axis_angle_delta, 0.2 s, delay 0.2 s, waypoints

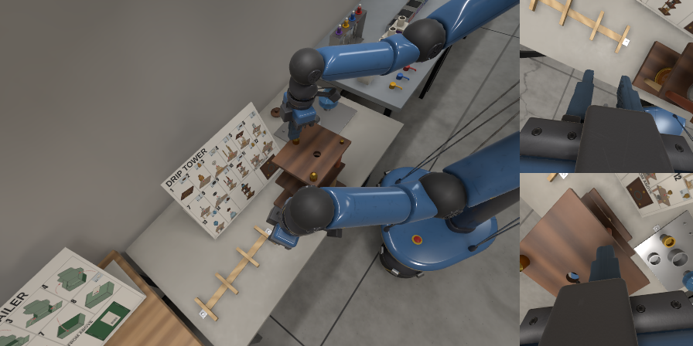R 670 142 341, 13 8 -99, 50 -87 0, 0. L 682 422 326, 33 -9 -94, -26 -97 0, 33. Base. Camera 611 629 988, 18 -47 -86, -98 -15 -12

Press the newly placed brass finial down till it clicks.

right position: 0.0 -0.1 -0.4; rotation: -0.37 0.38 -0.85 0.2; gripper: 0.0
left position: 0.3 0.1 -0.2; rotation: -0.29 0.96 0.00 0.2
base: 0.0 0.0 0.0
